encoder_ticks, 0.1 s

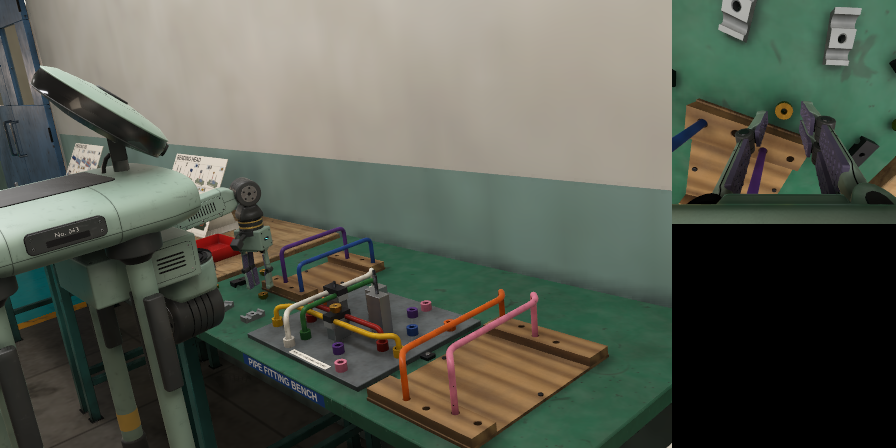R joints -97 99 77 109 77 99 143, 571 299 45, 0 0 -100, -37 93 0, 41. Torso joints 602. Base. Camera -290 -1213 652, 58 77 -27, 77 -62 -13
948,3173,2927,3293,2927,3173,3679,41,602,0,0,2048

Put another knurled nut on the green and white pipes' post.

947,3171,2929,3294,2930,3171,3678,41,602,0,0,2048
